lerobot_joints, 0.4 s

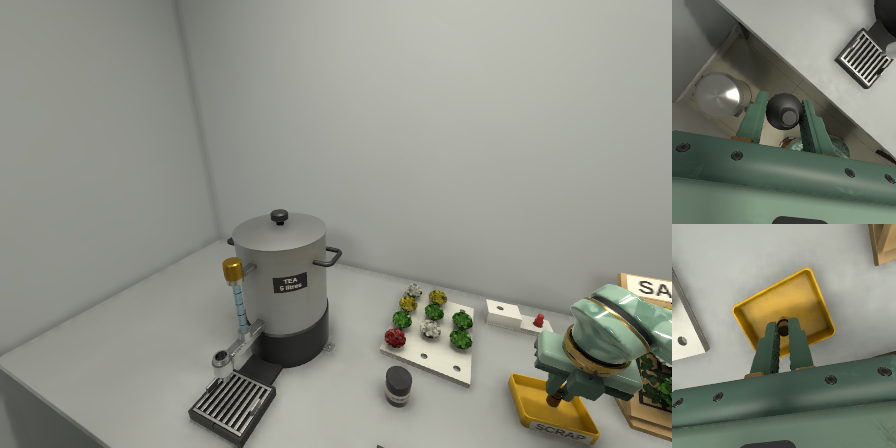R joints 125 105 -119 126 -144 98 -136, 376 -509 818, 17 -20 -97, -77 -64 0, 12. L joints 94 68 -56 127 120 -113 79, 498 280 988, 42 -11 -90, -26 -97 0, 35. Torso joints 200. Base. Head -20 23. Camera 217 -32 1269, 86 -31 -39, -34 -94 0
{"right_j1.pos": 125.4, "right_j2.pos": 105.1, "right_j3.pos": -118.6, "right_j4.pos": 125.8, "right_j5.pos": -144.1, "right_j6.pos": 98.2, "right_j7.pos": -135.9, "right_grip.pos": 11, "left_j1.pos": 93.7, "left_j2.pos": 67.6, "left_j3.pos": -55.8, "left_j4.pos": 127.3, "left_j5.pos": 120.5, "left_j6.pos": -113.3, "left_j7.pos": 78.7, "left_grip.pos": 32, "t1.pos": 200.2, "forward.pos": 0.0, "left.pos": 0.0, "turn_left.pos": 0.0, "pan.pos": -20.0, "tilt.pos": 23.0}

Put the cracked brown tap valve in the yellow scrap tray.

{"right_j1.pos": 121.2, "right_j2.pos": 103.9, "right_j3.pos": -119.5, "right_j4.pos": 124.9, "right_j5.pos": -143.5, "right_j6.pos": 91.7, "right_j7.pos": -131.4, "right_grip.pos": 0, "left_j1.pos": 93.7, "left_j2.pos": 67.6, "left_j3.pos": -55.8, "left_j4.pos": 127.2, "left_j5.pos": 120.6, "left_j6.pos": -113.3, "left_j7.pos": 78.7, "left_grip.pos": 22, "t1.pos": 200.1, "forward.pos": -0.1, "left.pos": 0.0, "turn_left.pos": 0.0, "pan.pos": -19.8, "tilt.pos": 23.0}
